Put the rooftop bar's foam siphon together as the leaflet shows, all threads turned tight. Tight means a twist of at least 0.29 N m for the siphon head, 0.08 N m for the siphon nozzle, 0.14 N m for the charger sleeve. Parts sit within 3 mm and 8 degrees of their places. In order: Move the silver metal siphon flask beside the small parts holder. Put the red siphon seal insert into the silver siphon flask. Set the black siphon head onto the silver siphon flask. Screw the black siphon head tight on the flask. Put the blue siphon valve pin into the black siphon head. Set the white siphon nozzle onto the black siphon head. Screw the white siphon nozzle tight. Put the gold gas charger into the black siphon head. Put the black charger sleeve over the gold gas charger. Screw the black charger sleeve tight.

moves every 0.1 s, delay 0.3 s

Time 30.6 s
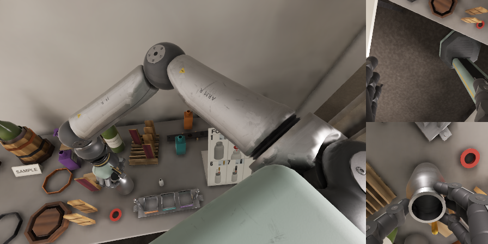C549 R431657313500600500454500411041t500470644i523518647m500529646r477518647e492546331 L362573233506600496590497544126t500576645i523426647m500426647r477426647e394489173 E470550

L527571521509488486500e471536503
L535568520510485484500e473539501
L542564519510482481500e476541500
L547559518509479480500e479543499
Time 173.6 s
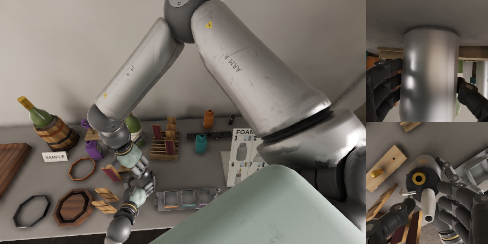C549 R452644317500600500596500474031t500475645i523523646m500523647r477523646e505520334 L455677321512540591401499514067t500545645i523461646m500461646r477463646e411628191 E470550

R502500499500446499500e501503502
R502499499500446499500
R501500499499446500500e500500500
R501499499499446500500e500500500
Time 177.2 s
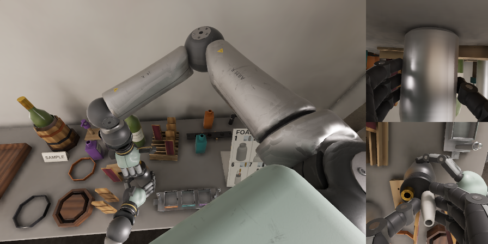C549 R453645317500600500496500400016t500483644i523512645m500518647r477514645e513542344 L455678321513539591401499514067t500545645i523461646m500461646r477463646e411628190 E470550

R500500499501559500500e499501500
R500499499501559500500e498503499
R499499499501558501500e500498500
R499500499501557501500e501501501
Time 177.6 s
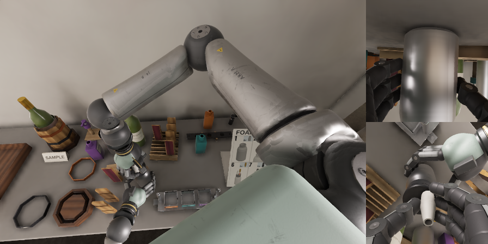C549 R453645317500600500420500440016t500483644i523512645m500517647r477514645e513542345 L455677321513539591401500514067t500545645i523461646m500461646r477463646e411628191 E470550

R499499499500548500500
R500499500500538500500
R500500500500526500500m500494498
R500499500500515500500t500505499m500495499
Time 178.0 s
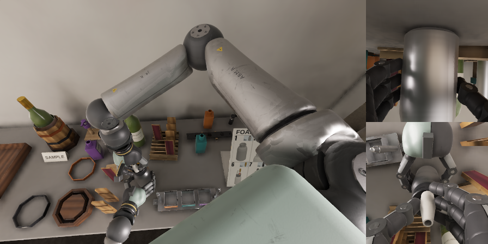C549 R453645317500600500402500521016t500483644i523512645m500517647r477514645e513544345 L455677321513540591401500514067t500545645i523461646m500461646r477463646e411628191 E470550

R500499500501506500500t500502500m500498500
R500500500501499500500t500499500m500501500e499496500
R501500500500491500500i500501500r500501500
R501499500500482500500t500500499i500502500m500502500r500502500
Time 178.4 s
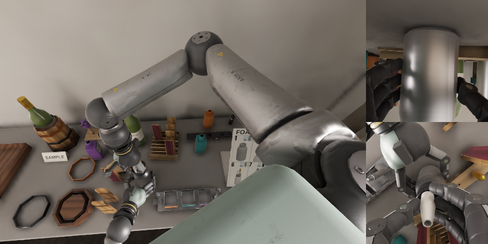C549 R452645317501600499415501553016t500483645i523512645m500517647r477514645e514546345 L455677321513540591401499514067t500545645i523461646m500461646r477463646e411628191 E470550

R501499500500469500500t500500499m500502500
R501499501499457500500t500498499i500504500m500504500r500504500e499489499
R502499501499451500500t500494500i500508501m500505500r500507501
R501499500500448500500t500493500i500508501r500507501
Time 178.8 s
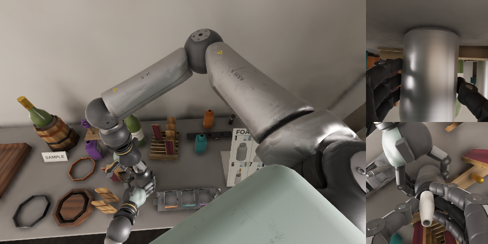C549 R452645317500600500406500535020t500481645i523513645m500518647r477515645e513543345 L455677321513540591401499514067t500545645i523461646m500461646r477463646e411628191 E470550

R501500499500446500500i500507501e494486495
R501499500499446500500t500498500
R501499500499446500500r500502500
R501499500500446500500e494486494
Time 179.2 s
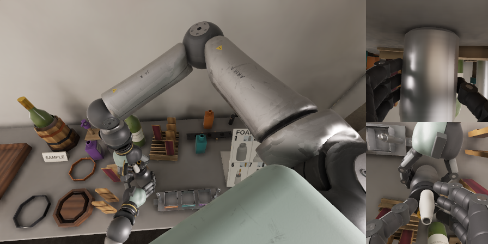C549 R452645317500600500408500462029t500475645i523520646m500523647r477521646e512538343 L455677321512540591401499514067t500545645i523461646m500461646r477463646e411628190 E470550

R501499500500446500500
R500499499499447500500
R500499499499446500500e493485492
R501499499500446500500
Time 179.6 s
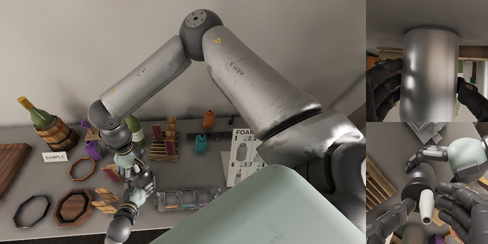C549 R452645317500600500465500406031t500474645i523523647m500523647r477523646e510532341 L455677321512540591401499514067t500545645i523461646m500461646r477463646e411628190 E470550

R501498499500446500500
R501499499499446500500e493486491
R501499500500446500500
R501499499500446500500e495492494
